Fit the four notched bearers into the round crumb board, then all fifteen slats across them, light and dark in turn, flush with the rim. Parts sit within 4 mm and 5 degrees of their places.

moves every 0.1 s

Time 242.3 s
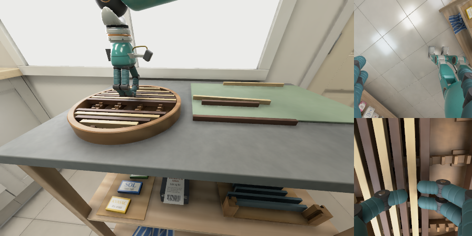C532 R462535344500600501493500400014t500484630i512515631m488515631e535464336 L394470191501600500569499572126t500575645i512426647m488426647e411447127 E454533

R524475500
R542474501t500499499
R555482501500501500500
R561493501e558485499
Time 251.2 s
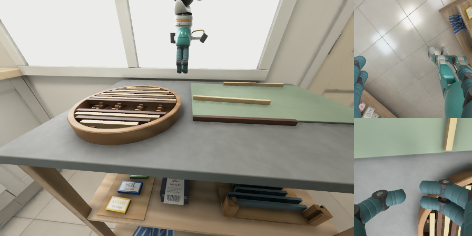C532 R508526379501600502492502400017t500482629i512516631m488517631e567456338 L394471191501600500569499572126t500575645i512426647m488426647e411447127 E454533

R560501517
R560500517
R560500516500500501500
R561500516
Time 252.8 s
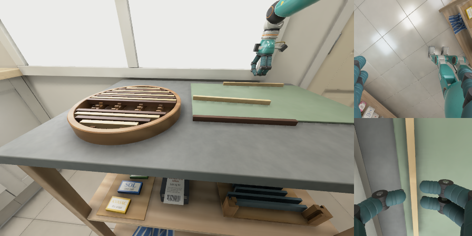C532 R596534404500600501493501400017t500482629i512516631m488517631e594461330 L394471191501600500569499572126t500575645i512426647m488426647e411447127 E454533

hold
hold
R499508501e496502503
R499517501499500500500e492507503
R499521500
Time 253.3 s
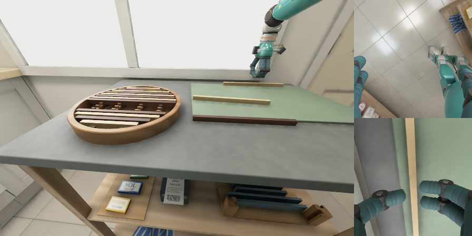C532 R596537404500600501493501400017t500482629i512516631m488517631e592462331 L394471191501600500569499572126t500575645i512426647m488426647e410447127 E454533

R501519500
R501514500
R500510500
hold
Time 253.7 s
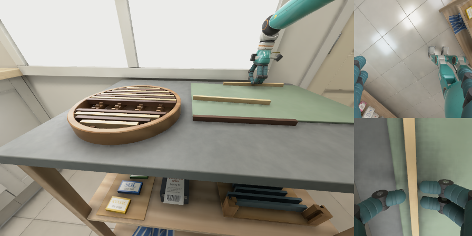C532 R596544404500600500493500400017t500482629i512516631m488517631e591466332 L394470191501600500569499572126t500575645i512426647m488426647e411447127 E454533

hold
hold
hold
Rt500505500i500496500m500496500
Rt500506500i500495500m500495500
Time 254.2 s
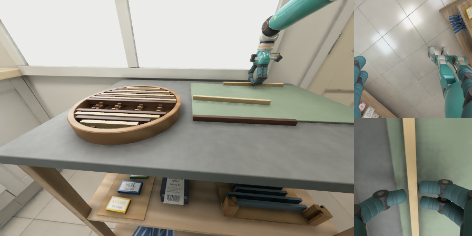C532 R596544404500600500493500400013t500484630i512515631m488515631e591466332 L394470191501600500569499572126t500575645i512426647m488426647e411447127 E454533

Ri500495500m500495500
Rt500504500i500495500m500495500
Rt500503500i500495500m500495500
Rt500499500i500499500m500499500
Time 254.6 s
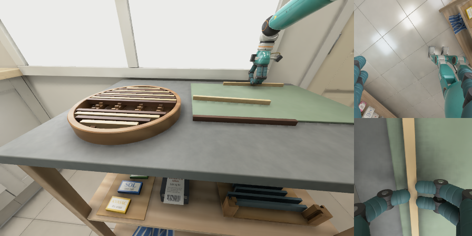C532 R596544404500600500493500400006t500488630i512511632m488511631e591466332 L394471191501600500569499572126t500575645i512426647m488426647e411447127 E454533

Rt500501498i500498498m500499498
Rt500503496i500497497m500497497
Rt500505497
R500498500
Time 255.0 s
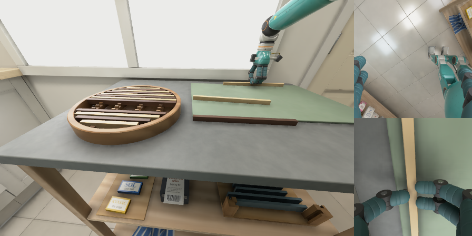C532 R596544404500600500493500400006t500487629i512511630m488511630e591466332 L394471191501600500569499572126t500575645i512426647m488426647e410447127 E454533

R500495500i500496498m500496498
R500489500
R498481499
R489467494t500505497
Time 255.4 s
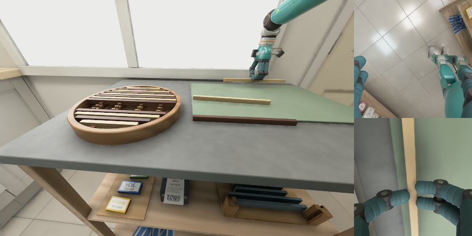C532 R595538403500600500493500400006t500487629i512511631m488511630e592463331 L394470191501600500569499572126t500575645i512426647m488426647e411447127 E454533

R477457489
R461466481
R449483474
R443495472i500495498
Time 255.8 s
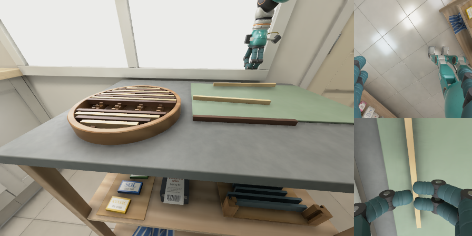C532 R577526394501600501493501400000t500491627i512507629m488508629e599451325 L394471191501600500569499572126t500575645i512426647m488426647e411447127 E454533

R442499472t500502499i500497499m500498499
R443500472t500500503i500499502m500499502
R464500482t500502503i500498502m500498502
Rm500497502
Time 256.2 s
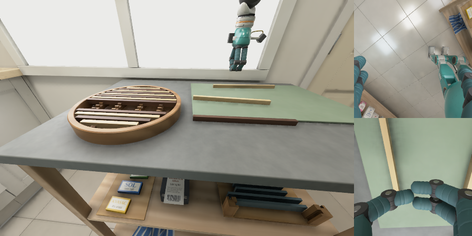C532 R559525385501600501493501400000t500493629i512505630m488506630e599449324 L394471191501600500569499572126t500575645i512426647m488426647e411447127 E454533

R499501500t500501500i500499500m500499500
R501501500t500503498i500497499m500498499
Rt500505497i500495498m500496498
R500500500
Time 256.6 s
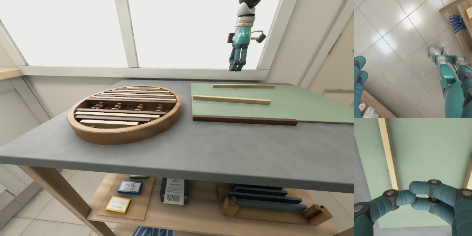C532 R559526385500600501493501400000t500495629i512503630m488504630e599449324 L394470191501600500569499572126t500575645i512426647m488426647e411447127 E454533

R504502502t500501498i500499499m500499499
R511504505500499500500t500495500i500506500m500506500
R521508510t500488502i500512501m500512501
R529511513500498500500t500488503i500512501m500512501
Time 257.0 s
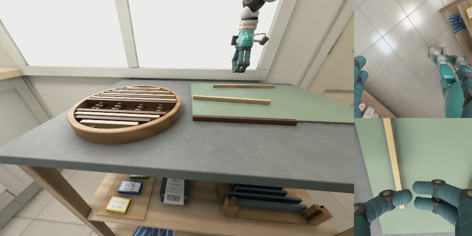C532 R565528388500600500494500400006t500488629i512510630m488511630e599449324 L394471191501600500569499572126t500575645i512426647m488426647e411447127 E454533

R533512515500497500500t500492501
R535512516
R529511513501498500500i500502500
R521508509
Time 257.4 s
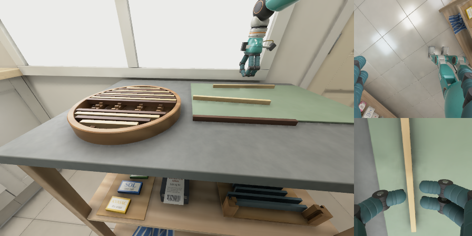C532 R578533394500600501497501400017t500482630i512516631m488517631e599452325 L394470191501600500569499572126t500575645i512426647m488426647e411447127 E454533

R512504505
hold
hold
R500509500
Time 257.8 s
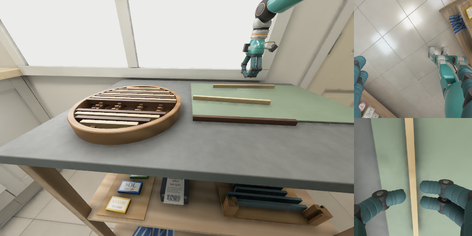C532 R580534395500600501498501400017t500482630i512517631m488517631e599453326 L394471191501600500569499572126t500575645i512426647m488426647e411447127 E454533

R500518501
R500521501
R500519501
R500514500
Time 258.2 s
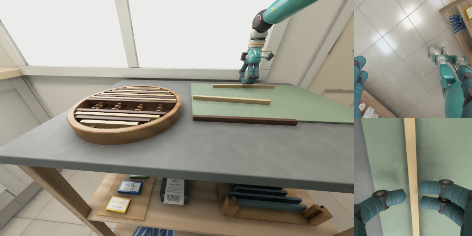C532 R580542395500600501498501400017t500482630i512517631m488517631e597456327 L394470191501600500569499572126t500575645i512426647m488426647e411447127 E454533

R500509500
R500505500
hold
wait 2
Rt500506500i500495500m500495500
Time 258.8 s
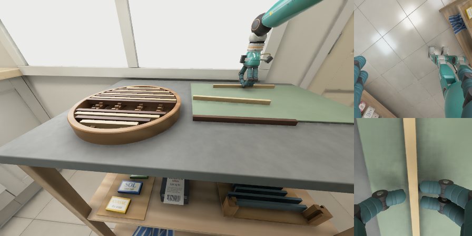C532 R580544395500600501498501400017t500482630i512517631m488517631e597457328 L394470191501600500569499572126t500575645i512426647m488426647e411447127 E454533

hold
Ri500495500m500495500
Rt500504500i500495500m500495500
Ri500495500m500495500
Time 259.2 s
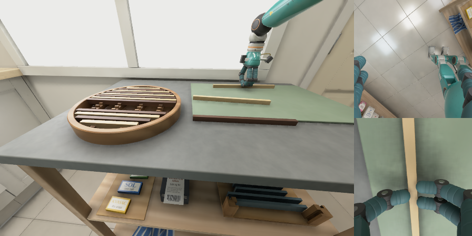C532 R580544395500600501498501400006t500488630i512511631m488511631e597457328 L394470191501600500569499572126t500575645i512426647m488426647e411447127 E454533

Rt500499499i500499499m500499499
Rt500501497i500498498m500498498
Rt500504496i500497497m500497497
R500499500
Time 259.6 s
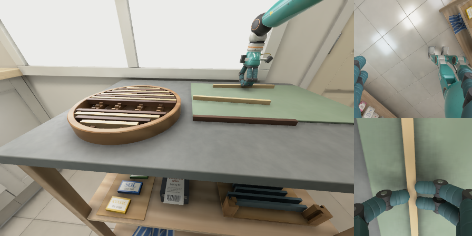C532 R580544395500600501498501400006t500487629i512510630m488510630e597457328 L394471191501600500569499572126t500575645i512426647m488426647e411447127 E454533

R500497500t500506497i500496498
R500492500
R500486500
R494474497t500505497m500496498
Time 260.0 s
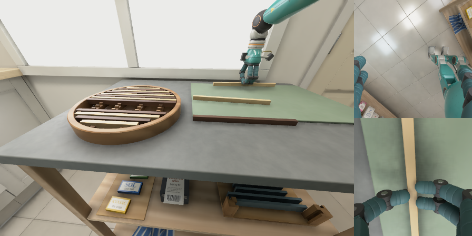C532 R580542395500600501498501400006t500487629i512511631m488511630e597456327 L394470191501600500569499572126t500575645i512426647m488426647e411447127 E454533

R485460493
R471461486
R456475478
R446489474
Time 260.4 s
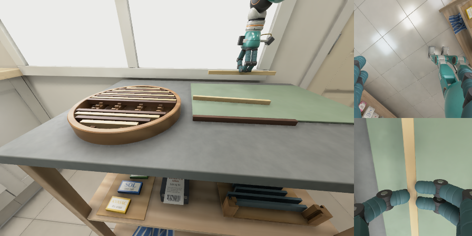C532 R568527389500600501497501400006t500487629i512511631m488511630e600449324 L394471191501600500569499572126t500575645i512426647m488426647e410447127 E454533

R443497473499501500500
R443500472
R443500472
R444500473500501501500e482504512
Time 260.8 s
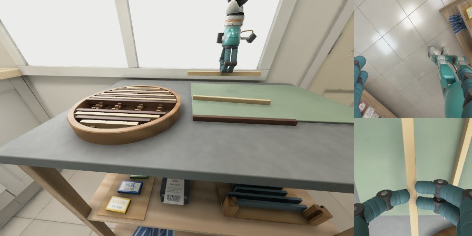C532 R544526377500600501497501400006t500487629i512511631m488511630e596450326 L394471191501600500569499572126t500575645i512426647m488426647e410447127 E454533

R443500472e478503513
R443500472
R444500472499501500500
R443500472
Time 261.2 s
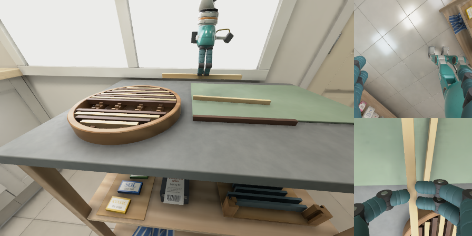C532 R519526364500600501495501400006t500487629i512511631m488511630e585453332 L394470191501600500569500572126t500575645i512426647m488426647e411447127 E454533

R443500473
R443500473
R443500473500501500500
R444501472e452506508
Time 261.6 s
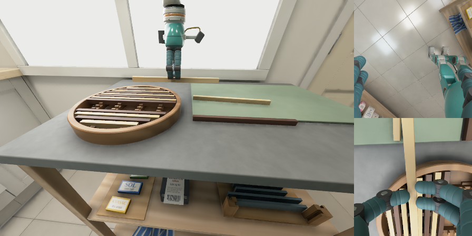C532 R494526352500600500494500400006t500487629i512511631m488511630e567457338 L394470191501600500569500572126t500575645i512426647m488426647e410447127 E454533

R443503472500501501500e450505504
R444507473
R446510474
R455513477
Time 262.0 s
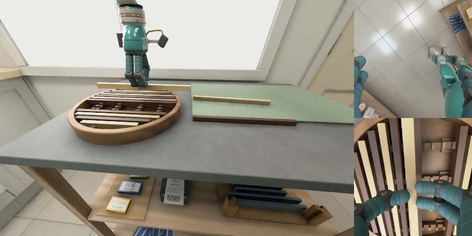C532 R470529340499600500493500400006t500487629i512511631m488511630e545461338 L394471191501600500569500572126t500575645i512426647m488426647e410447127 E454533

R468511484
R483507491
R494503497500501500500
hold
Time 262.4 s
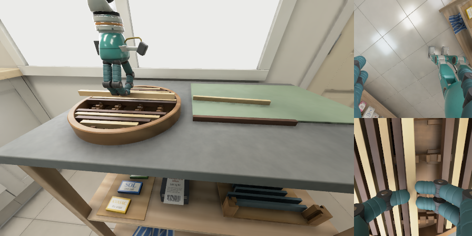C532 R461532335500600500493500400006t500487629i512511631m488511630e535464336 L394471191501600500569499572126t500575645i512426647m488426647e411447127 E454533

hold
hold
R500506500505500501500
R500511499509500501500
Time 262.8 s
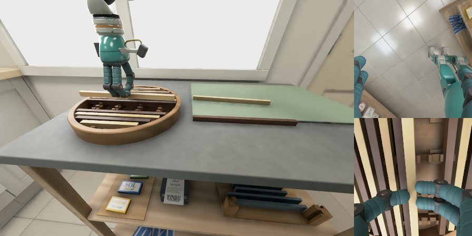C532 R461534335499600505492505400006t500487629i512511631m488511630e536464336 L394471191501600500569499572126t500575645i512426647m488426647e411447127 E454533

R500512499509500501500
R500509499506500500500
R500505499
R500503500501500499500
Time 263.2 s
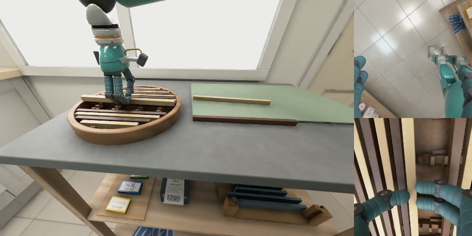C532 R461537335499599512492512401006t500487629i512511631m488511630e535465336 L394471191501600500569499572126t500575645i512426647m488426647e411447127 E454533

R501503500
R500504500500500499500
R500505500
R500504500500500499500
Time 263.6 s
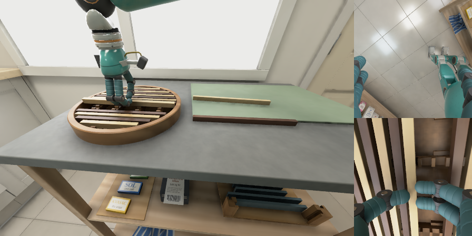C532 R461539335500599513492513401006t500487629i512511631m488511630e534466336 L394471191501600500569499572126t500575645i512426647m488426647e411447127 E454533

R499502499
R499501498499500500500
R500500499493500501500
R500500501488500502500
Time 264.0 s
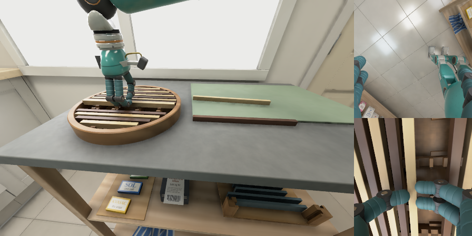C532 R461539335500600506492506400006t500487629i512511631m488511630e534467336 L394471191501600500569499572126t500575645i512426647m488426647e411447127 E454533

R500501502491500501500
R500502502
hold
hold
hold
